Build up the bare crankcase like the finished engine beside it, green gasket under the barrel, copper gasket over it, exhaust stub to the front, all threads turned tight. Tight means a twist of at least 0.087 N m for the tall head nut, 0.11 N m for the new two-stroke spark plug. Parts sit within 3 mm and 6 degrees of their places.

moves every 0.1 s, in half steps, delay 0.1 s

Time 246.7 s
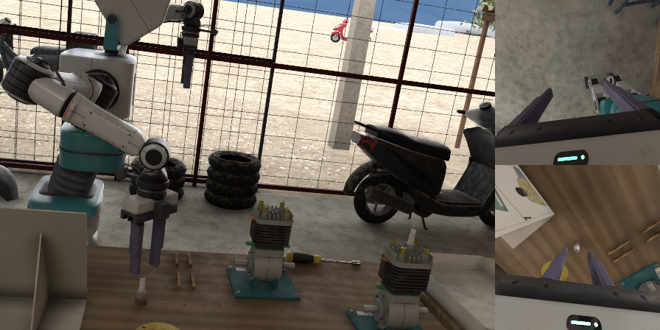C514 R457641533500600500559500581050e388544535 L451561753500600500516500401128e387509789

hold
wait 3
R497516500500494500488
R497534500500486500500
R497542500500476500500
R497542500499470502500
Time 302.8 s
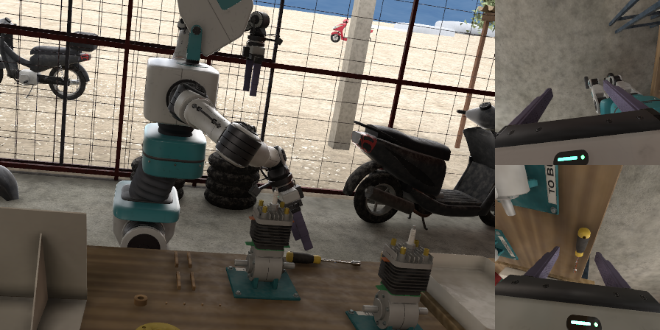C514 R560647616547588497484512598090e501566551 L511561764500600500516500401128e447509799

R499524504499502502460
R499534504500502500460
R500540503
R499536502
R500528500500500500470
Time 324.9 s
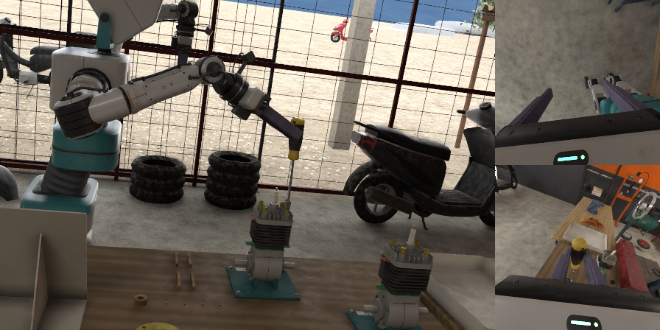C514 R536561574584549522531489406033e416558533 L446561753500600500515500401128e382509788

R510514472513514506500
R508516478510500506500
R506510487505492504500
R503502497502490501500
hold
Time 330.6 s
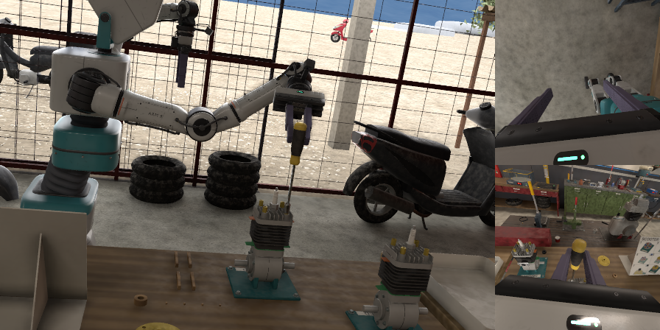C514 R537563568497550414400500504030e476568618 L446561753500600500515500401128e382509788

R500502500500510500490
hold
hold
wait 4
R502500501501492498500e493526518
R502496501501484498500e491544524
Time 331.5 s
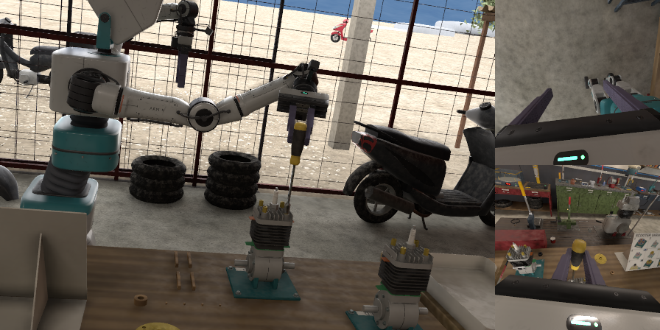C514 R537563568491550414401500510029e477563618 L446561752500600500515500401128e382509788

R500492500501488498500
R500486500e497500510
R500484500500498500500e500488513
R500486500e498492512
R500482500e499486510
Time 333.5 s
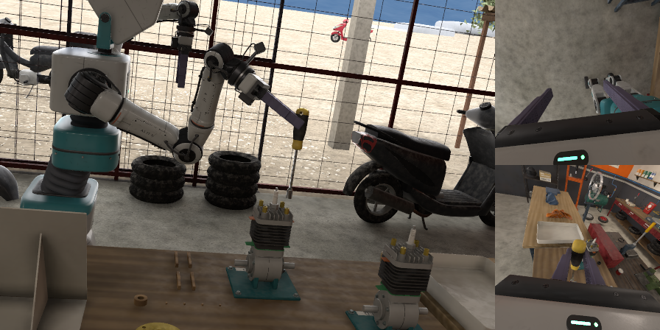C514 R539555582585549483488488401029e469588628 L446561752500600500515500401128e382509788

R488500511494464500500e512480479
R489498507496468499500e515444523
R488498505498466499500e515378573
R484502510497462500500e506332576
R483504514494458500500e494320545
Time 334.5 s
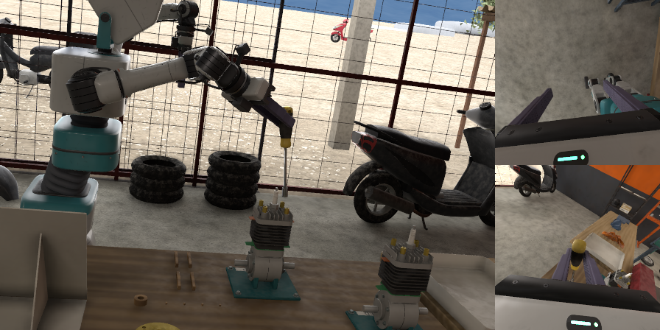C514 R530557587571548551566480427029e469526626 L446561752500600500515500401128e382509788

R471506494497440495500e473448383
R478508492497456495500e481476411
R488510495498474496500e487490447
R496512499e492494478
R499508502e495496496
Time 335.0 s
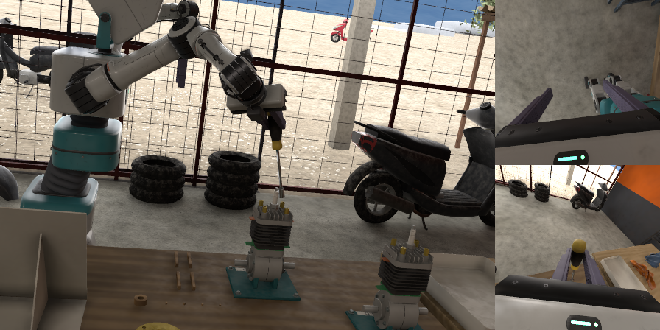C514 R524559585540548578591475468029e463513598 L447561752500600500515500401128e382509788

hold
hold
hold
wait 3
R502500501
hold
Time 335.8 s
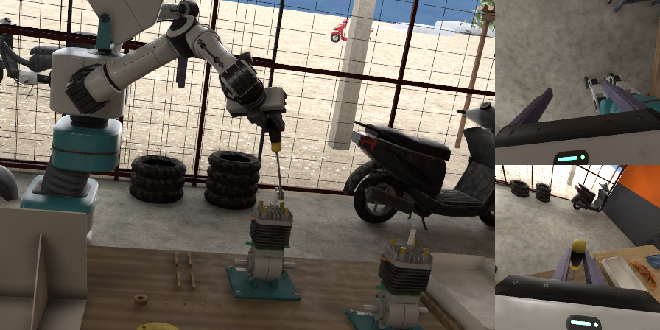C514 R523560585540548578591475468029e462512598 L447561752500600500515500401128e382509788

hold
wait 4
R497500495500484500500e500508466
R493500489499470502500e496514436
R495500488500480500500e493510452
Re494500485
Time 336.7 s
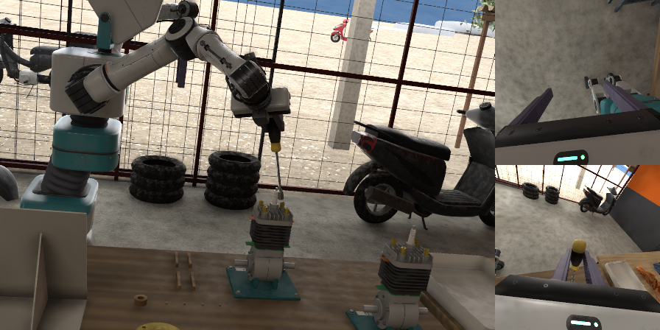C514 R523560585530548582595476479029e462514591 L446561753500600500515500401128e382509788

hold
hold
hold
R501508498498500499500
R500514500
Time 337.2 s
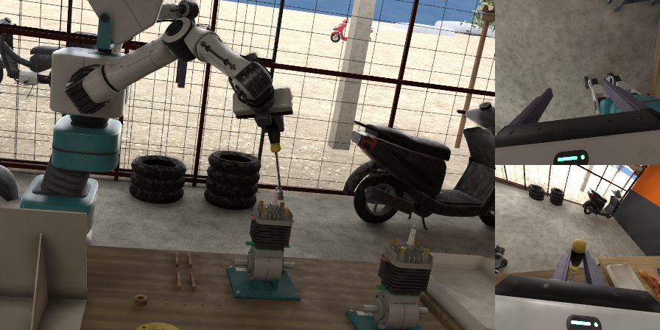C514 R523560584529548583595475481029e461514589 L447561752500600500515500401128e382509788

R500510503
hold
R503500500
R504502498
R507502498
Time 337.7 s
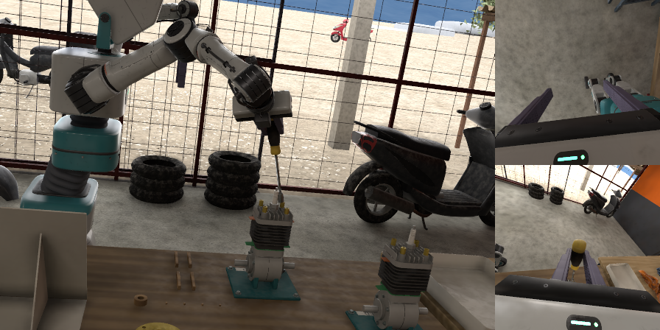C514 R523561584529548582595475481029e462514589 L446561752500600500515500401128e382509788

R507504498
R508504499
R510502498
R513502498500500500500
R517502496499500502500
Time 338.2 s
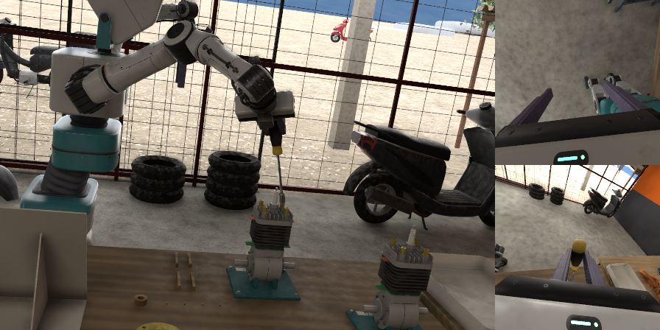C514 R524561584528549583595476482029e462516588 L446561752500600500515500401128e382509788

R519502496499492504500
R522502495499488507500
R529504493502500510500
R533504491504516514500
R536506491506522515500
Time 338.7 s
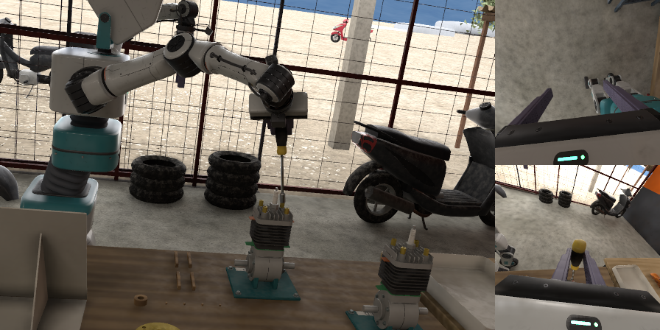C514 R528560583519550585598484487029e464523580 L446561752500600500515500401128e382509788

R533508491503520515500
R528510495501510514500
R519506496501498511500
R508504496500492506500
R498502499502492501500
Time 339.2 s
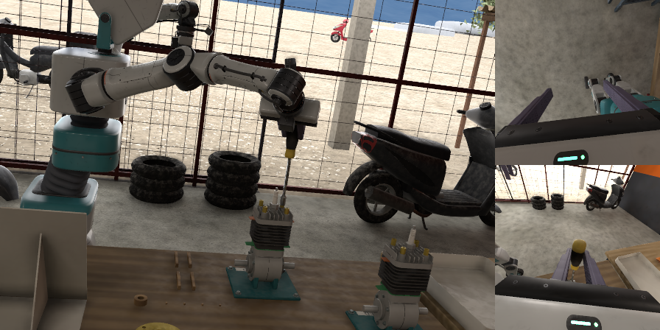C514 R536562582520550584597500477029e464532574 L447561753500600500515500401128e382509788

R496498499500496500500
hold
hold
hold
Re496514486
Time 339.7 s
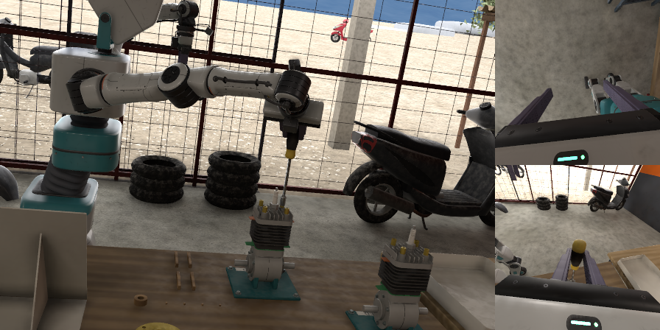C514 R535562582517550585598500480029e463539568 L447561752500600500515500401128e382509788

hold
R498500499500500500500
hold
R500500500e499488507
R506500500500506500500e499448523
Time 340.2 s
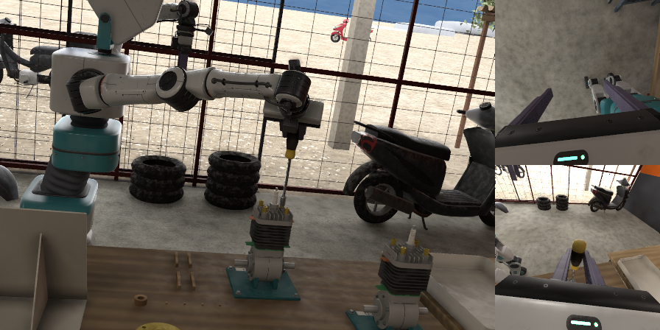C514 R535562582517550585598500481029e463541566 L446561752500600500515500401128e382509788

R503498500499514502500e492408538
R502498501498516499500
R499498502498516499500
R500500500498516499500
R501500498500520500500e479446524
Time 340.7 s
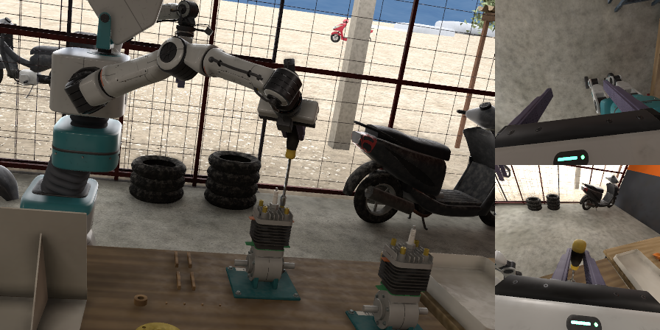C514 R536562582527550582595500470029e461523574 L446561752500600500515500401128e382509788

R503500500500532500500
R501500498499544502500
R501500498499548502500
R503500500499556502500e451426571
R503500500500566500500
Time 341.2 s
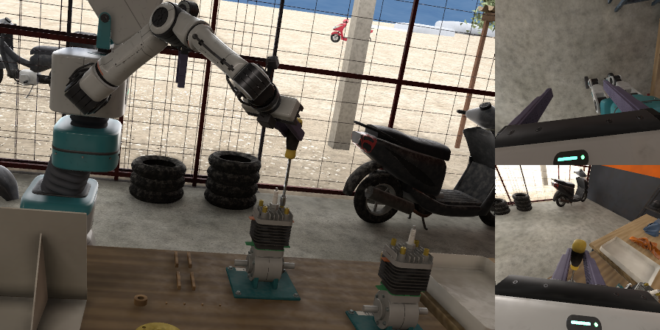C514 R536562582552550569580499440029e452504587 L446561752500600500515500401128e382509788

R501500498500574500500
R503500497502576501500
R503500497502578501500
R500500497502580501500e460500647
R500500497500574500500e460512634
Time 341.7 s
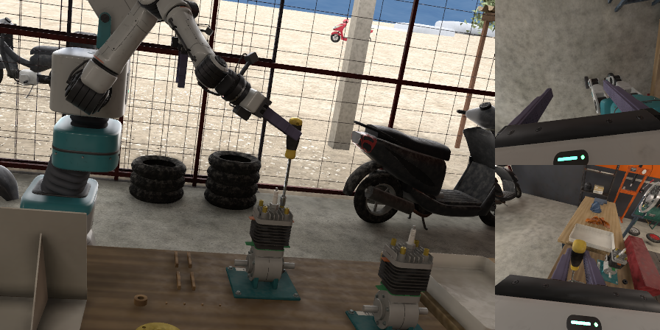C514 R536562581584550521525499403030e439491617 L446561752500600500515500401128e382509788

R497500497500548500500
hold
hold
R498500499500504500500
hold
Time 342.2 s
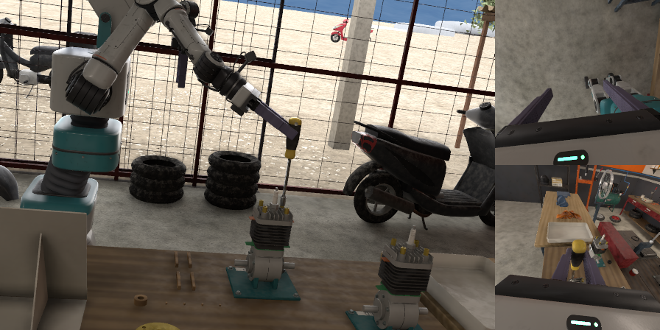C514 R536562581586550491490500401029e433492635 L447561752500600500515500401128e382509788

hold
R500498500500492500500e500492482
R499496502500484500500e501488464
R499492502499488502500
R500490500
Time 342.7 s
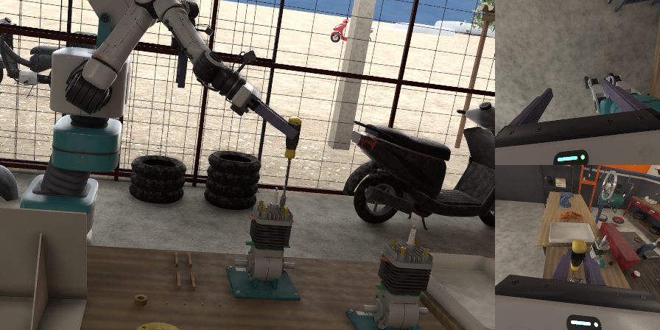C514 R536561581587550496495500400029e433491632 L447561752500600500515500401128e382509788

R500480500
R499476502498498499500
R499484504497488497500
R498496509496478499500e511500481
R496502515491464498500e525504474
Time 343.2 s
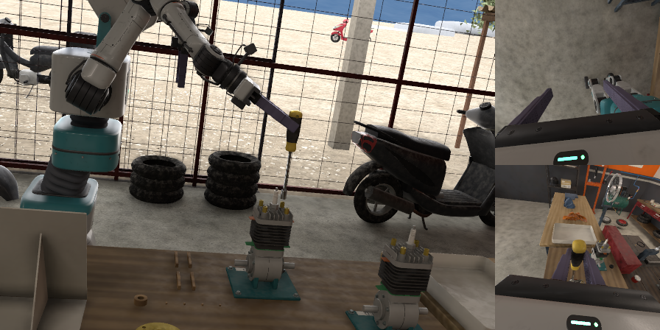C514 R536557581587550500501498400029e431490630 L446561752500600500515500401128e382509788

R492502522488450498500e537510468
R486502522487444497500e539510454
R480506520487444494500e541514451
R477506515488446493500e536514444
R476504513491446492500e527510431
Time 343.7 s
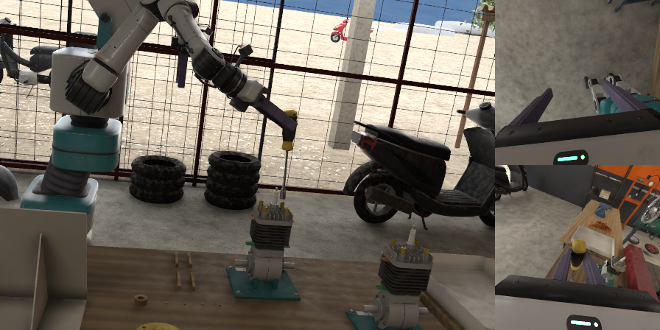C514 R533558586581549533544487411029e441492620 L447561752500600500515500401128e382509788

R473504511491446492500e522510424
R472506505492448491500
R477504502494462492500
R484504500497476495500
hold
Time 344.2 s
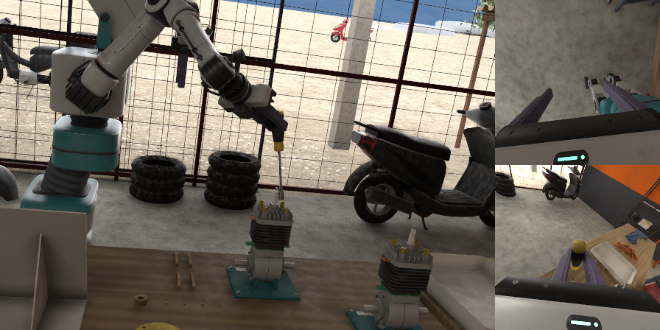C514 R526560588561548563578476443029e447495602 L447561752500600500515500401128e382509788

hold
R500500500500500500500
hold
hold
R500506500500498500500
R498512499
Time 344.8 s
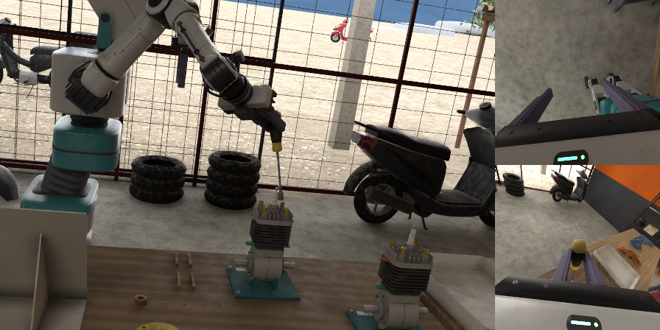C514 R525560588558548566581475447029e448496600 L447561752500600500515500401128e382509788

R500512500
R500504500
R504504498500500500500
hold
R507504495
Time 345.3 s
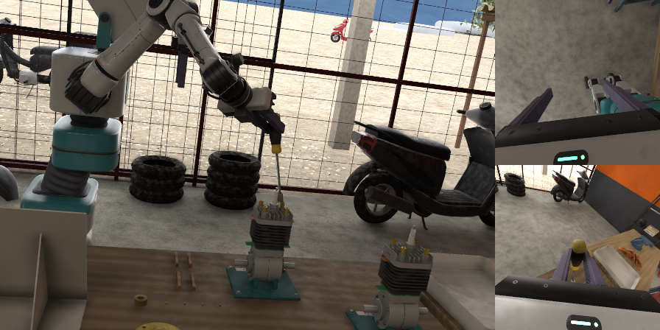C514 R525561588557548567582475448029e448497600 L446561752500600500515500401128e382509788

R510504495
R510504495498500499500
R510504495
R512504492
R513504490500500500500
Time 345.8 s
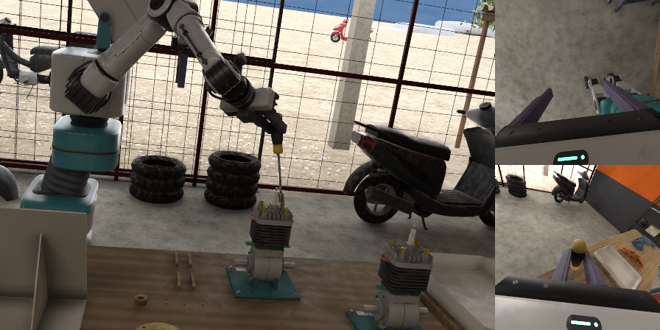C514 R526561588556548567582476448029e449498598 L446561753500600500515500401128e382509788

R516502490500492506500
R517500489501488508500
R523502485505498510500
R525504482508512512500
R528506482510522513500
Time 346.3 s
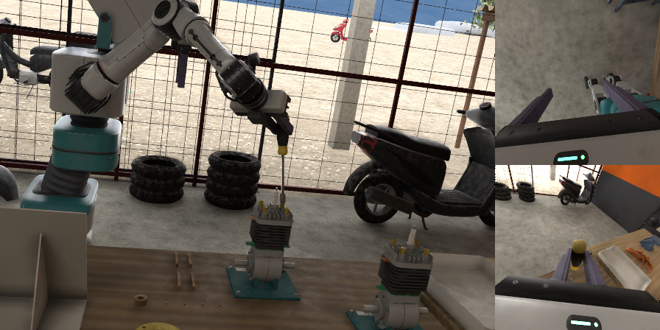C514 R530561585549549572586484452029e453503593 L446561752500600500515500401128e382509788

R525506482508520512500
R521508484508512512500
R516508487507502511500
R508510494503496505500
R503502500500492500500
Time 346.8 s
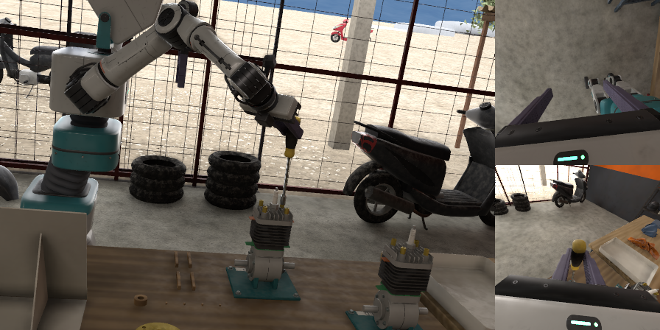C514 R535562581550549572582499443029e456508589 L446561752500600500515500401128e382509788

R499496502
hold
R500500500500500500500
hold
hold
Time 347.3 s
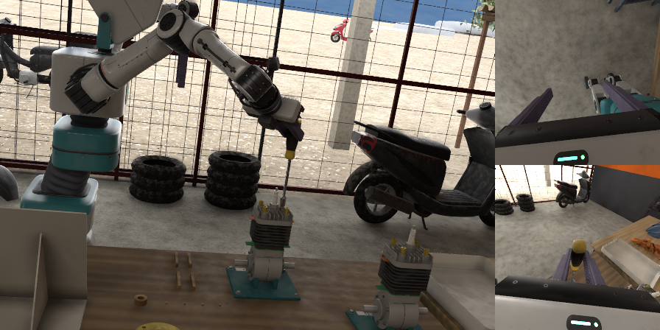C514 R536562581547549573584500446029e457509587 L446561752500600500515500401128e382509788

R502498501500522500500
R503498500500542500500
R500496500498540499500
R500496497500528500500
R500496497502520501500
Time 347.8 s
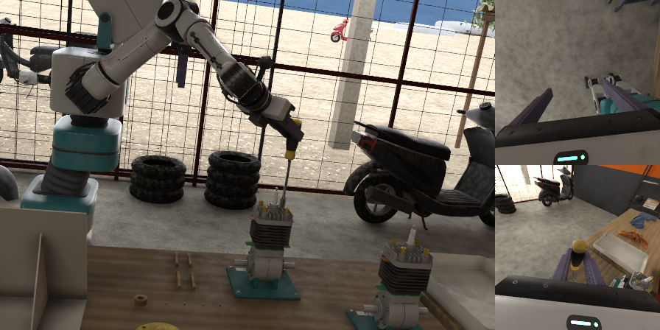C514 R536562582561549562572499430030e454503597 L447561753500600500515500401128e382509788

R498496496500522500500
R498496496501522498500e481480529
R500496497500522500500
R500496497502522501500
R498496496501522498500
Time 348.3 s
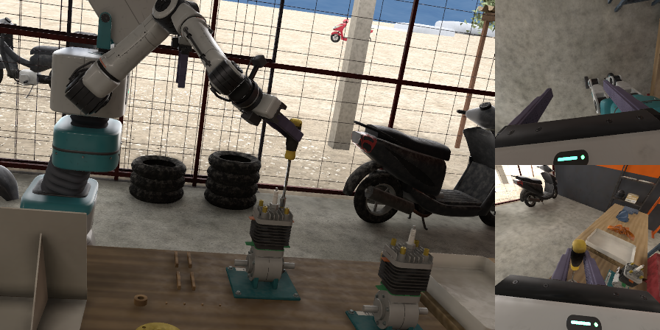C514 R536562581570549552560499420030e451499604 L447561752500600500515500401128e382509788

hold
R498496499500508500500
hold
hold
R500496500501480498500
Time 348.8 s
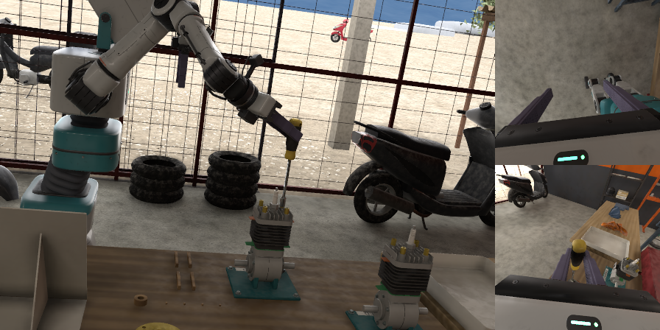C514 R536562581574550546553499415030e449497608 L447561752500600500515500401128e382509788

R500496500501456498500
R498502499500452500500
R498504499500462500500e520536436
R497504500498478499500
R497504500498492499500
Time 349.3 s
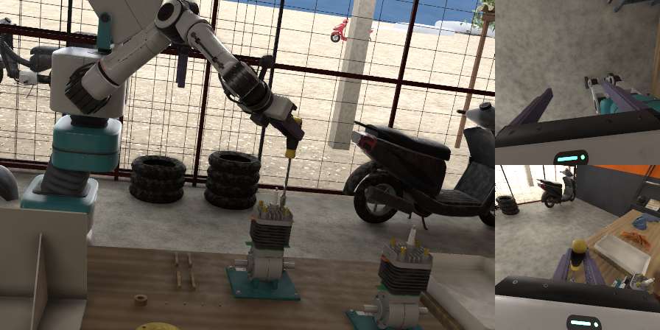C514 R536561581556549567577500436029e455505593 L447561752500600500515500401128e382509788

R498502499497504500500
R500500497499510502500
R501494498
R500490500
R500490500
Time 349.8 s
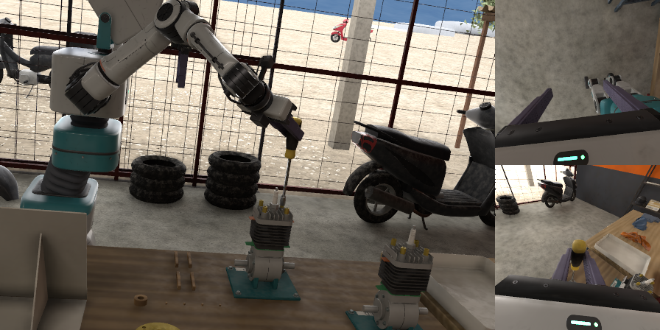C514 R536561581558549566575500434029e454504594 L447561752500600500515500401128e382509788

R498488499
R498480499
R496476502498502499500
R479482506497506497500
R460490511497512495500
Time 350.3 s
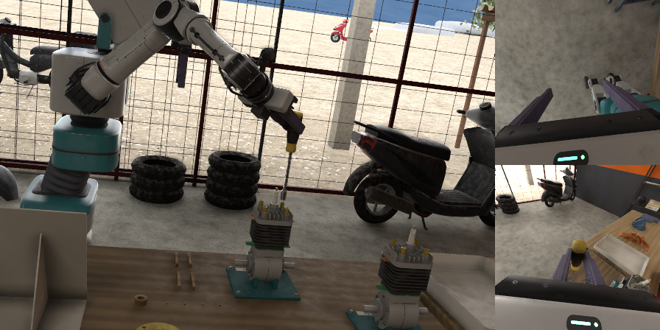C514 R535557581558550565575499434029e453502595 L447561752500600500515500401128e382509788

R442492513494520492500e450450560
R432492513491528492500e436448576
R442496504488532493500
R460502492485532493500
R482506485487530494500
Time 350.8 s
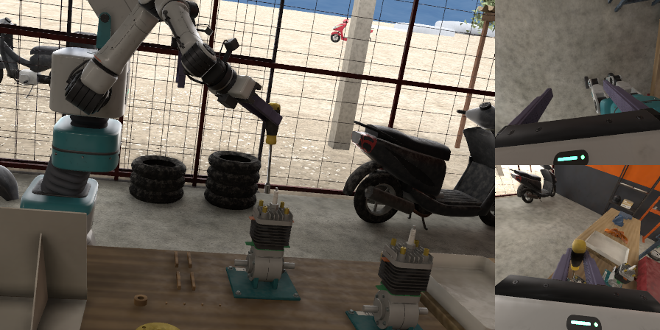C514 R521555583574549546558488419029e439491613 L446561752500600500515500401128e382509788

R500510482487530494500
R506512484488526495500
R505514488493520496500
R504514493496512499500
R503514497
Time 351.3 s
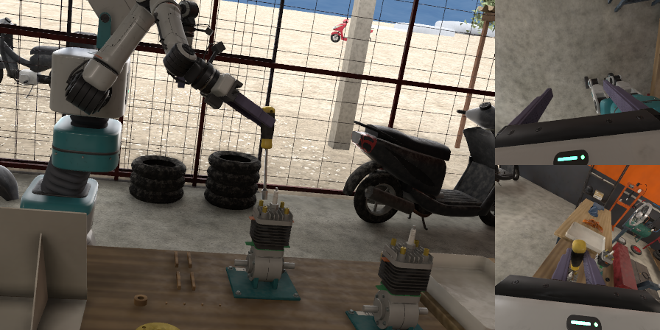C514 R519557579586548519534476409029e436491628 L447561753500600500515500401128e382509788

hold
R500502500
hold
hold
R499504502500500497500
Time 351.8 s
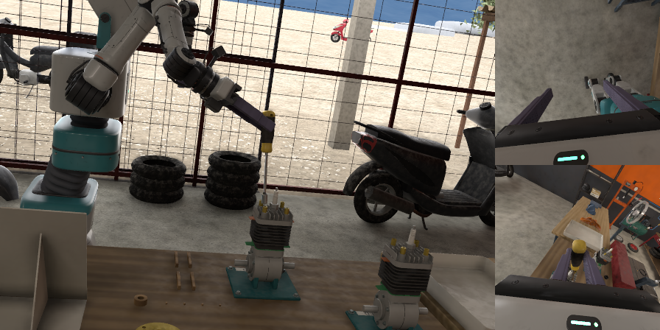C514 R520559579586548517532475409029e437492629 L446561752500600500515500401128e382509788

R500514503
R499518502
R500512500
R500510497500502500500
hold
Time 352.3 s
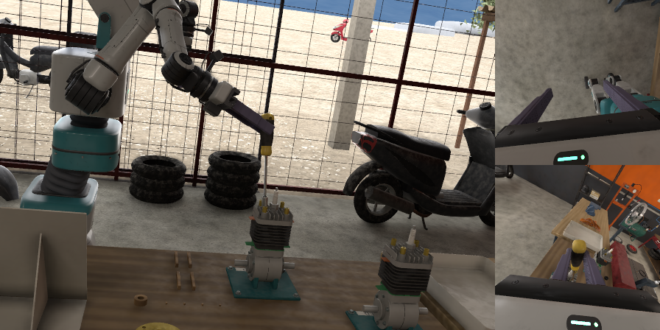C514 R519561579587546517532474409029e438493629 L446561753500600500515500401128e382509788

R502508494
R505508491
R505508488
R505508488
R504508485
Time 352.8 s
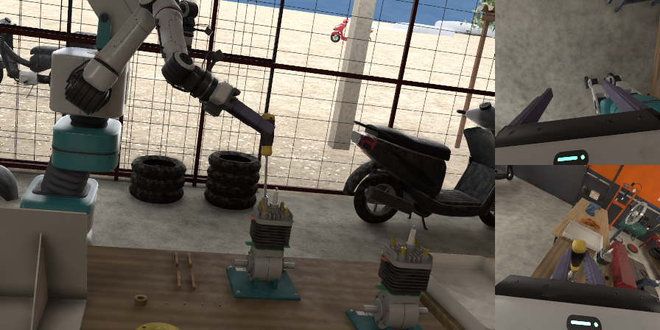C514 R520561579587546518532476408029e439493628 L446561753500600500515500401128e382509788

R506506484499500502500
R507506482500496503500
R507506480503488505500
R509506474508492506500
R511506468512508505500
